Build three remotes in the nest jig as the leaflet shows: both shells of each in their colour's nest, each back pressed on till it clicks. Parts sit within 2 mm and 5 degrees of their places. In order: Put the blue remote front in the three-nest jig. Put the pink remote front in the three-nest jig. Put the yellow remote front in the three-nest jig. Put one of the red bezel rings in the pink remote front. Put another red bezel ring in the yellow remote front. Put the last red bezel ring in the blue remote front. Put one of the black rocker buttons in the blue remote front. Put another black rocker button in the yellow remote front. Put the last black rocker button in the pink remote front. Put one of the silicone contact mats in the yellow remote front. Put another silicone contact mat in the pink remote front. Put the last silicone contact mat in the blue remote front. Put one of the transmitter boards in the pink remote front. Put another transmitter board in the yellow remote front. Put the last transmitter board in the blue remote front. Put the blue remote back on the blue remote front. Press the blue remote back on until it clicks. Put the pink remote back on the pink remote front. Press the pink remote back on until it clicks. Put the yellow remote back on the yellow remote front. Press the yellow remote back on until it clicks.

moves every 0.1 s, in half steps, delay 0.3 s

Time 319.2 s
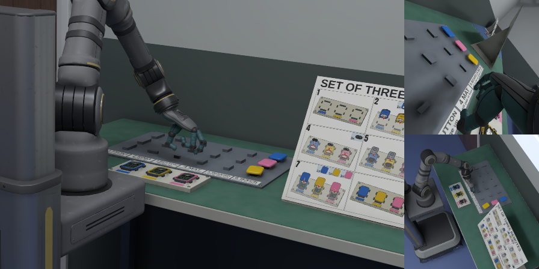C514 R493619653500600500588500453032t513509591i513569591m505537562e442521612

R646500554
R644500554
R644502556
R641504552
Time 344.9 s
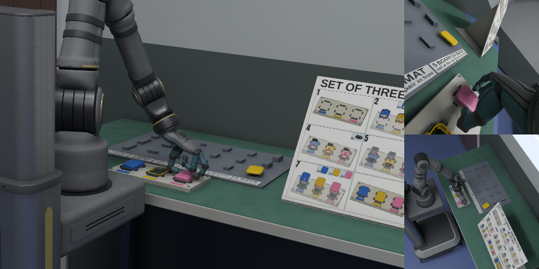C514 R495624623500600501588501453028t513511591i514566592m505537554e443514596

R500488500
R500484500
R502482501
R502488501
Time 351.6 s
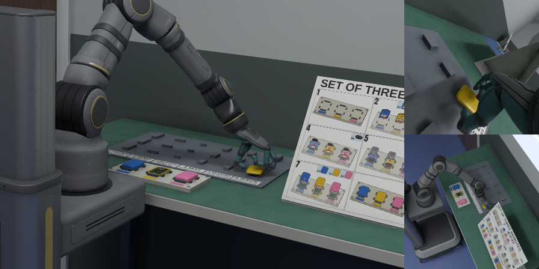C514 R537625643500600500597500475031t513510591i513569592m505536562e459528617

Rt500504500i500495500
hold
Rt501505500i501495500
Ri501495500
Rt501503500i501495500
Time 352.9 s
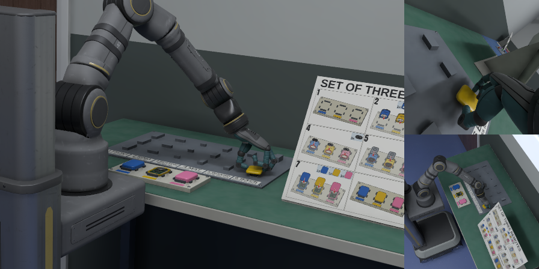C514 R537625644500600501597500475021t513515590i514561591m505537561e459528617

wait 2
R501494498m500500498
R501486498
R500476500
R498468499m500501498
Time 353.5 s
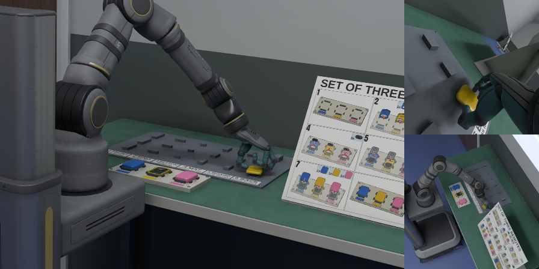C514 R537625644500600501597500475021t514516591i514561591m505537556e459528617

R486466497500502500500
R471470493500504500500
R442480488500508500500
R415490482500510500500
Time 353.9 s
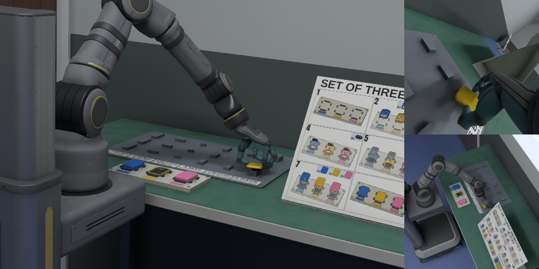C514 R537622643500600500597500475021t514516591i514561591m505537554e459526615

R395496479500512500500
R383498476500514500500
R377500474499514502500
R375500473497516501500
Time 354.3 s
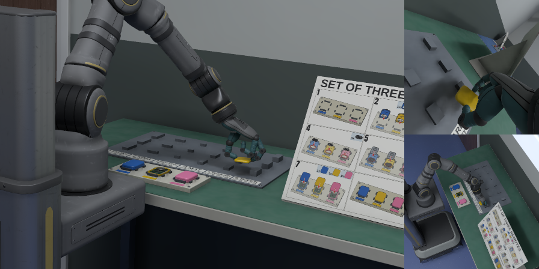C514 R530619642500600501596500472021t514516591i514561591m505538553e453522612

R373500472497516501500
R373500472497516501500
R375502473499516502500
R379504475499514502500
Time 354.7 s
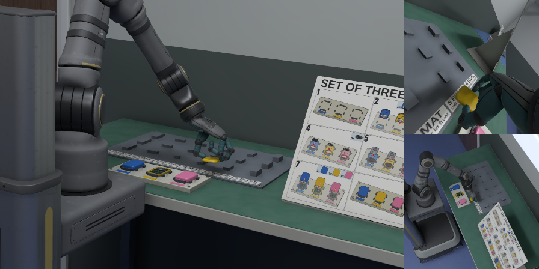C514 R508618637501600501593500464021t514516591i514561591m505538553e445517605

R397508477499512502500
R417512483498510499500
R447514488
R472512495
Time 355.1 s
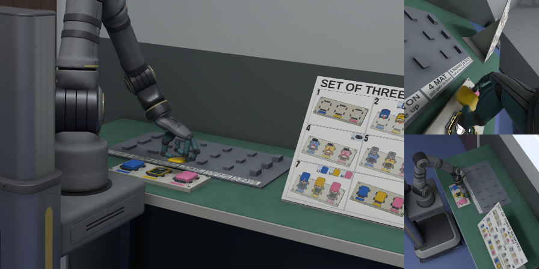C514 R490619634500600501590500457021t514516591i514561591m505538553e441514596

R488508498499502502500
hold
R500502500
hold
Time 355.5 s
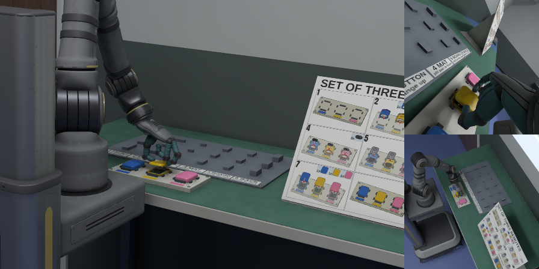C514 R479621631501600500588499453021t514516591i514561591m505538553e439513594

hold
R502504501
R502510501501498503500
R502512501
R502512501
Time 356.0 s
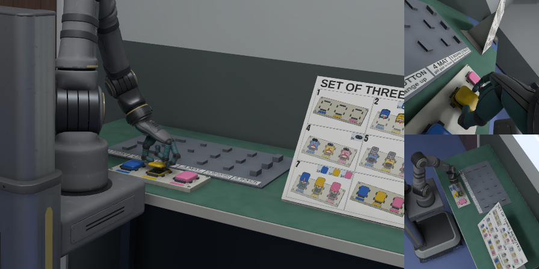C514 R479621631500600500588500453021t514516591i514561591m505538553e439513595

R502510501
hold
hold
R500502500
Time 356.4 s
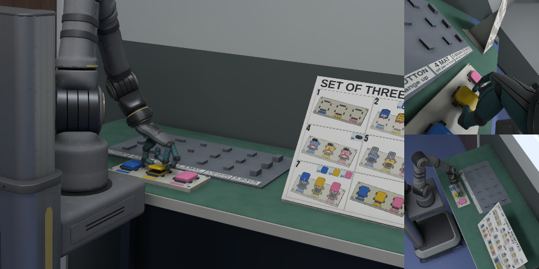C514 R479623631499600501588501453021t514516591i514561591m505538553e439514596

hold
hold
R502500501
hold
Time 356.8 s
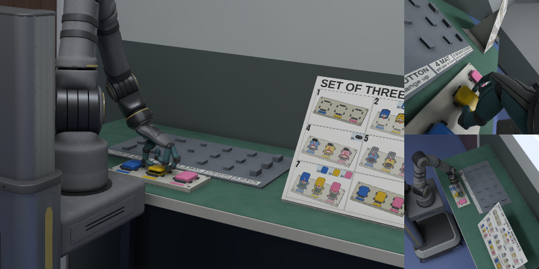C514 R479624631499600501588501453021t514516591i514561591m505538553e439514597

hold
hold
R502502501
hold
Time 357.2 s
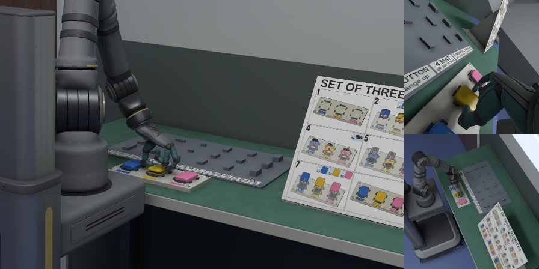C514 R479624631499600501589501453021t514516591i514561591m505538553e439514597

hold
hold
hold
Rt500502499i501497499
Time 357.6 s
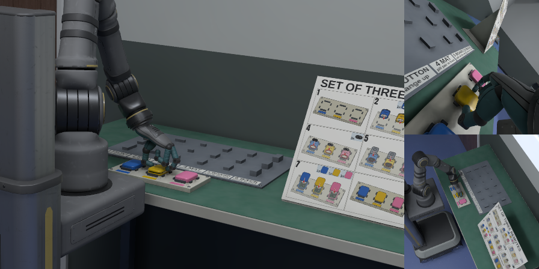C514 R479624631499600501589501453021t514516591i514561591m505538553e439514597

Rt499500500i500499500
Rt500499500i500501500
Rt500498500i500502500
Rt500497500i500503500
Rt499495500i499506500m500499502
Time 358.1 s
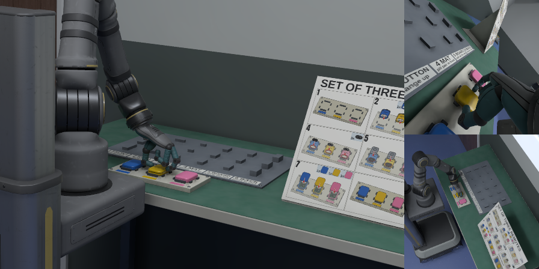C514 R479624631499600501589501453021t514516591i514561591m505538553e439514597

Rt499495500i499506500m500500505
Rm500499506
Rm500499506
Rm500500504
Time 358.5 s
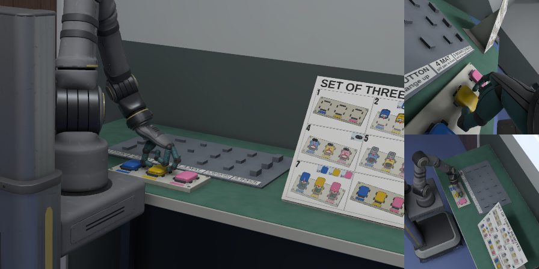C514 R479624631499600501589501453026t513512591i514565591m505537553e439514597

R500496500m500500503
R500488500
R500484500m500500501
R502484501
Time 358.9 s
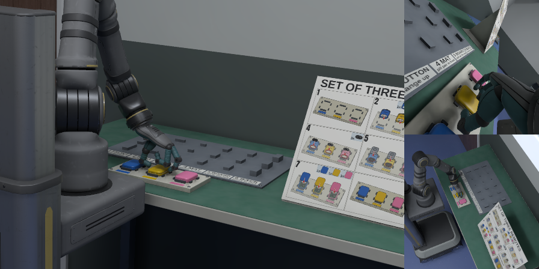C514 R479624631499600501589501453031t512509591i513569591m505536561e439514597

R502486501
hold
hold
hold
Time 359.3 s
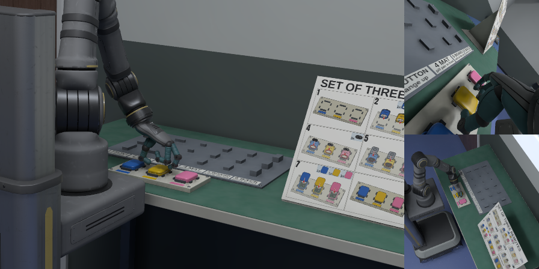C514 R479622631499600501589501453031t512509591i513569591m505536562e439513595

hold
R500502500t501506500i500494500
Rt502511499i501489500
R499504497t501511499i501488500
Rt501510500i500495500
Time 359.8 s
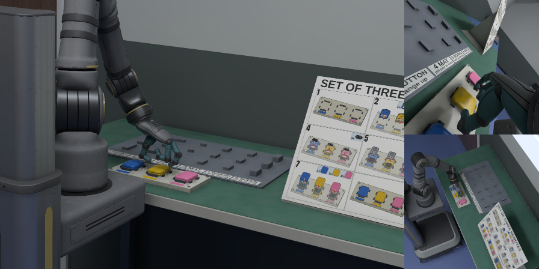C514 R479621631499600501589501453031t512509591i513569591m505536562e439513594

R499504497i501495500
Rt500501500i500498499
Rt500500498i502490496m500500498
R501502498t500498500i500499500m500500501
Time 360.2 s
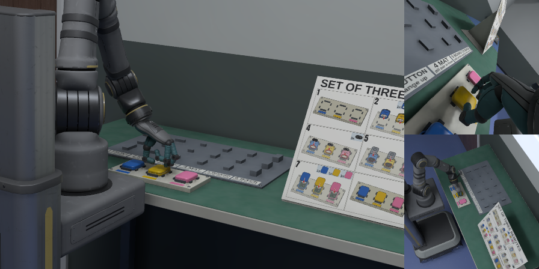C514 R479622631499600501589501453013t514522591i514558592m505536562e439513594

R501506498t500501499i500499500m500500501
R502510501t501509497i501494498m500500499
R502512501t501501500i500500501m500501500
R502514501t500500502i499503502
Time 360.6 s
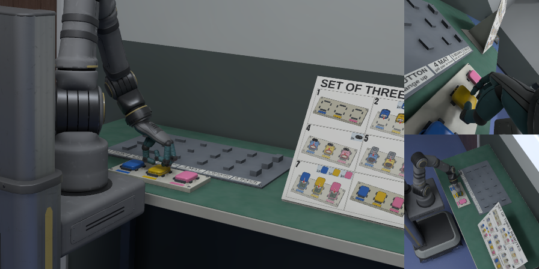C514 R479622631499600501589501454010t514522590i515552590m505536562e439513595

R502512501t500497502m500500501
R502514501i499505502
R502516501t500497502i499505503
R502518501i499506503
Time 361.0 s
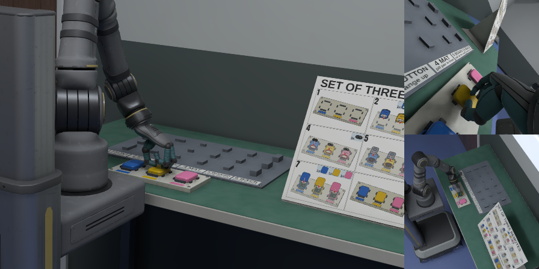C514 R479624631500600501589501453005t515526589i515551590m505537562e439514596

R502520501t500496503i499507504
hold
Rt500495504i498508505
R502514501
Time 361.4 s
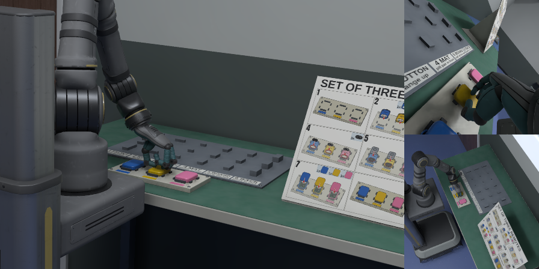C514 R479624631500600501588501453005t514526589i515551589m505537562e439514597

R502508501t500494505i498509506
R503500499t500493505i498510506
R503492499i498510506
R503488499t500493504i498510505
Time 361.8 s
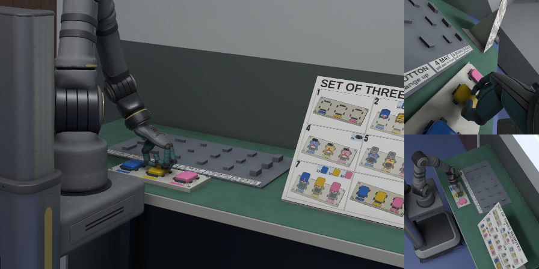C514 R478624631500600501588501453005t514527589i515552589m505537562e439514597

R501482498
R501480498t500500499i499504502
R500482500t500503497i500496498
Rt500504497i501493496
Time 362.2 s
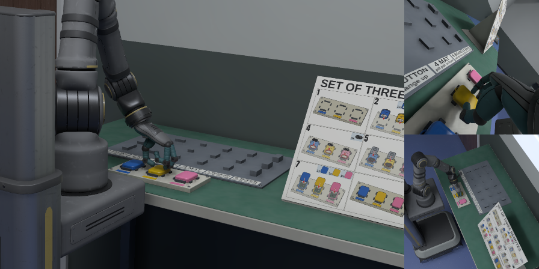C514 R479622631500600501589501454015t514521593i514560594m505537562e439514595

R502494501
R502498501i501497498
hold
Ri500499500
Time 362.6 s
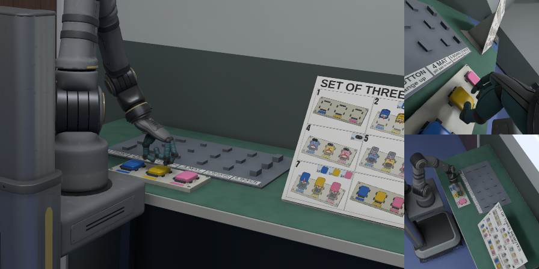C514 R478620631499600501589501453012t514522591i514558593m505537562e440513592

R502498501t499495500i499504500
R502492501t499490501i499510500
R502482501t498485502i498515501
R502466501t499485507i499517508
R500450500t499485511i499517513
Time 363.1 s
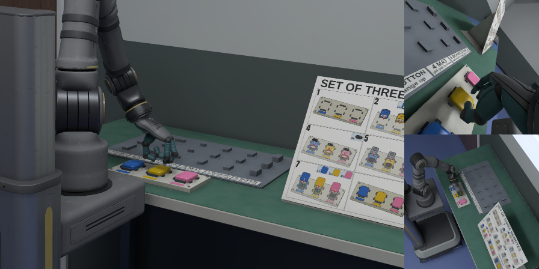C514 R479620631499600501589501453013t514522591i514557592m505537562e440513592

R500436500t500484511i500514511
R500428500t502488507
R500428500t501494502i501503500
R503434499t500497500
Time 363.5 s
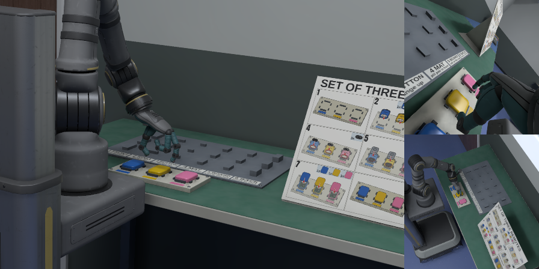C514 R479614631499600501589501454043t512503600i512580603m505537562e441512587

R502446501
R502460501i500503499
R500474500
hold
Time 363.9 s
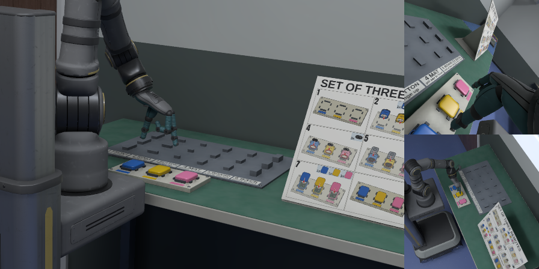C514 R478603631499600501589501454054t513493604i513583606m505537562e443511577

hold
R502500501
hold
hold
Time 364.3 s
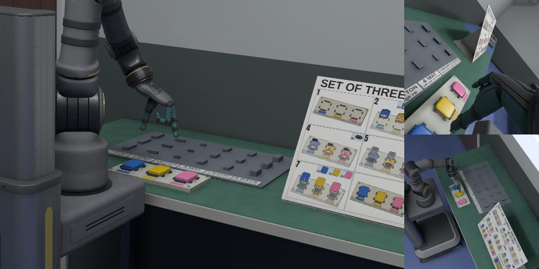C514 R478599631499600501589501453055t513492604i513583606m505537562e444512574

hold
hold
hold
hold
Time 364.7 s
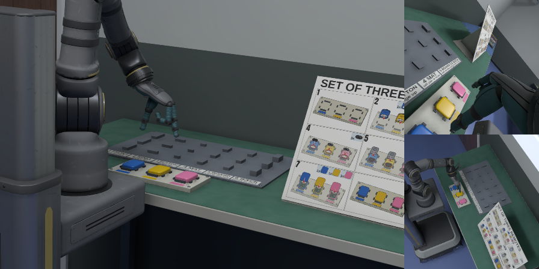C514 R478599631499600501589501453055t513492604i513584606m505537562e444512574

hold
hold
hold
hold
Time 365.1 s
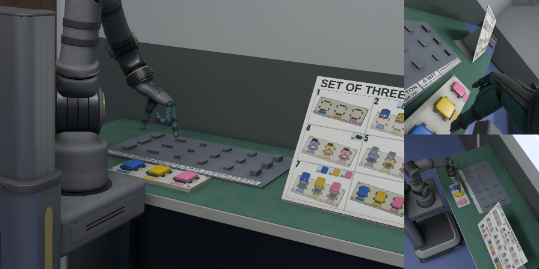C514 R478599631499600501589501453055t513492604i513584606m505537562e444512574

done
